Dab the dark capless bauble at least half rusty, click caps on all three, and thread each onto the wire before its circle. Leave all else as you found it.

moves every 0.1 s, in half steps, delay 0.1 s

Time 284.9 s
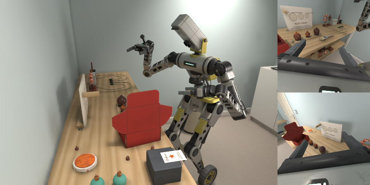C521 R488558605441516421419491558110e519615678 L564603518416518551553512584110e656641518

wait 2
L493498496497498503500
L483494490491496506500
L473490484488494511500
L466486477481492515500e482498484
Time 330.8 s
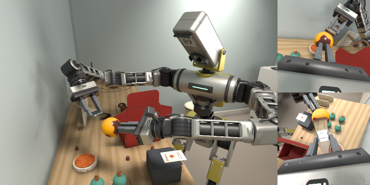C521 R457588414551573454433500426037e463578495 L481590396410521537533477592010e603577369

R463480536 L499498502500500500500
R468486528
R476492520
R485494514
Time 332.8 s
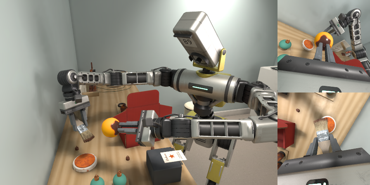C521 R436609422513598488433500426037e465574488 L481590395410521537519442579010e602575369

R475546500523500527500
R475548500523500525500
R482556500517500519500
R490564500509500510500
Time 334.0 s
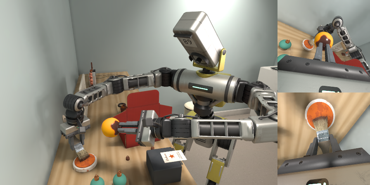C521 R430630422491599507433500426037e467581482 L481590396410521538520442579010e602575369

hold
hold
R500502500
hold
R500504500
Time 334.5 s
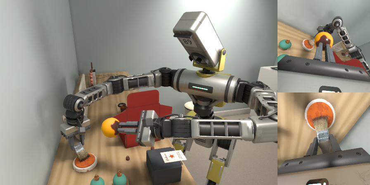C521 R430631422491599507433500426037e467581482 L481590395410521538519442579010e603575369

hold
hold
hold
R500484500
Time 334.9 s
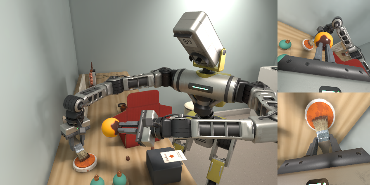C521 R430631422491599507433500426037e467581482 L481590395410521538519442579010e603575369

R502466500
R508442498497500495500
R516426496491500490500
R523426494483500481500
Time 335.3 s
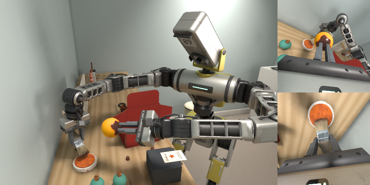C521 R432620421495600504433500426037e466576483 L481590395410521538520442579010e603575369

R530434495478500477500
R534440494477500473500
R535440492477500473500
R535438492475502473500
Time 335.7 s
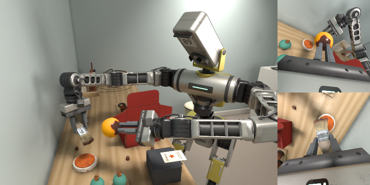C521 R439606420514598487433500426037e465573487 L481590395410521538520442579010e602575369

R533438492475500473500
R534438494475500473500
R533438492477500473500
R534436494477500473500
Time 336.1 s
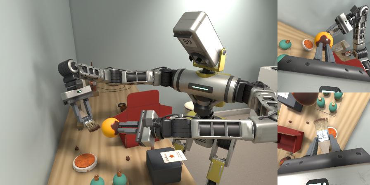C521 R446592418533589470433500426037e464572490 L481590395410521538520442579010e602575369

R533436492477500473500
R533446492477500475500
R535460490480500478500
R528488487487500487500
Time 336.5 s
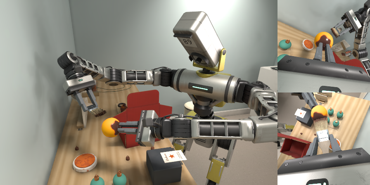C521 R452581417547577457432500426037e464572492 L481590395410521538520442579010e603575369

R521518485494500493500
R520538481
R519542483 L500500500508498498500
R499514502 L500500502541490484500
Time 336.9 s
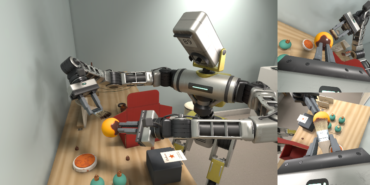C521 R458585413551573454433500426037e463577494 L481590395410521537519442579010e603575369

R480486519 L500500502569484471500
R490500511 L500498500552488477500
R510526491 L500500498526494490500
R503508497 L500500500543490483500
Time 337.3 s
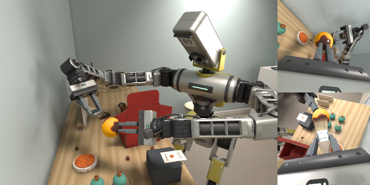C521 R457588414551573454432500426037e463579495 L481590396410521537502415552010e602572369

R488476511 L500500500569484471500
R500486500 L500498502550488478500
R518514481 L500500500524494490500
R505504495 L500502500543490483500
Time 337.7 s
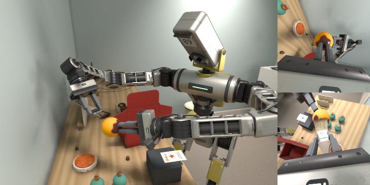C521 R457586414551573454432500426037e463577494 L481590396410521537486403520010e602569370

R483484516 L500500500569484471500
R492500510 L500498502552488477500
R510526491 L500500500526494490500
R503506495 L500502498543490483500
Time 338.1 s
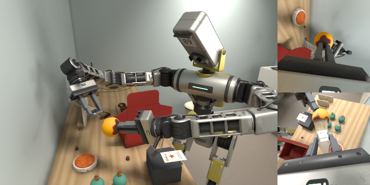C521 R456587415551573454432500426037e463578495 L481590396410521537471406483010e602567370

R488474509 L500500500569484471500
R502486500 L500498500551488480500
R521514483 L500500500524494490500
R505506495 L500502498543490481500
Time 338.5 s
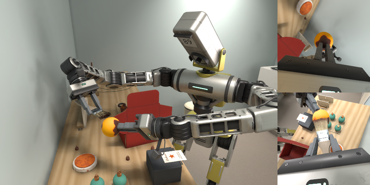C521 R457586414551573454432500426037e463577494 L481590396409521537461423449010e601565371

R481484517 L500498500569484471500
R490500509 L500498502553488479500
R510524489 L500500502526494490500
R503506495 L500502498543490483500
